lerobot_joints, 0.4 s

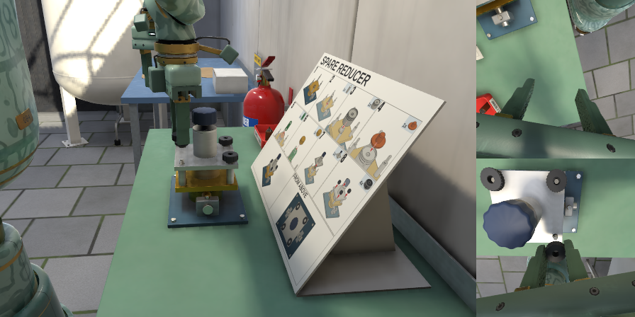R joints 104 12 -119 101 -104 73 -131, 405 -33 1011, 0 0 -100, 24 -97 0, 25. L joints 85 55 -91 126 114 -105 -16, 363 217 1050, 1 0 -100, -86 52 -1, 60. Torso joints 428. Base. Camera 420 -661 1225, 12 92 -38, 99 -13 2
{"right_j1.pos": 104.2, "right_j2.pos": 12.3, "right_j3.pos": -119.3, "right_j4.pos": 100.5, "right_j5.pos": -104.0, "right_j6.pos": 73.0, "right_j7.pos": -130.6, "right_grip.pos": 23, "left_j1.pos": 84.9, "left_j2.pos": 54.9, "left_j3.pos": -90.7, "left_j4.pos": 126.3, "left_j5.pos": 113.7, "left_j6.pos": -104.7, "left_j7.pos": -16.5, "left_grip.pos": 54, "t1.pos": 428.3, "forward.pos": 0.0, "left.pos": 0.0, "turn_left.pos": 0.0}

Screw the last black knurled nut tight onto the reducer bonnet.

{"right_j1.pos": 104.2, "right_j2.pos": 12.3, "right_j3.pos": -119.3, "right_j4.pos": 100.6, "right_j5.pos": -104.0, "right_j6.pos": 73.1, "right_j7.pos": -130.5, "right_grip.pos": 0, "left_j1.pos": 85.3, "left_j2.pos": 56.3, "left_j3.pos": -91.2, "left_j4.pos": 127.3, "left_j5.pos": 113.8, "left_j6.pos": -104.3, "left_j7.pos": -12.2, "left_grip.pos": 54, "t1.pos": 428.3, "forward.pos": 0.0, "left.pos": -0.1, "turn_left.pos": 0.0}
